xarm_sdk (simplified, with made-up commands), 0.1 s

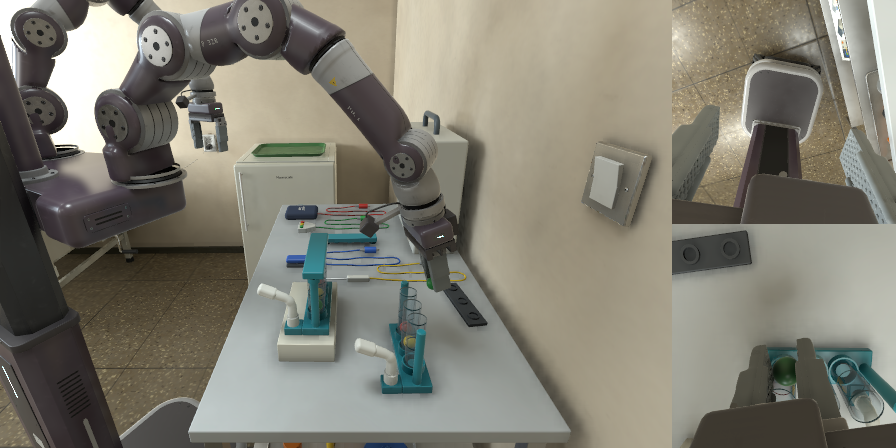R 215 -706 145, 19 -21 -96, -75 -66 0, 21. L 411 46 268, 0 0 -100, 0 -100 0, 94. Base. Camera -334 -841 482, 78 48 -40, 52 -86 -1
right.set_servo_cartesian([215.4, -706.2, 145.4, -179.9, -16.3, -48.4])
right.set_gripper_position(187)
left.set_servo_cartesian([411.2, 46.2, 267.7, -179.9, 0.2, 0.0])
left.set_gripper_position(850)
base.move(0.0, 0.0, 0.0)

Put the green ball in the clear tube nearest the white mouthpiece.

right.set_servo_cartesian([157.8, -709.5, 164.5, -179.8, -13.2, -48.4])
right.set_gripper_position(160)
left.set_servo_cartesian([411.2, 46.2, 267.8, -179.9, 0.2, 0.0])
base.move(-0.1, 0.0, 0.0)
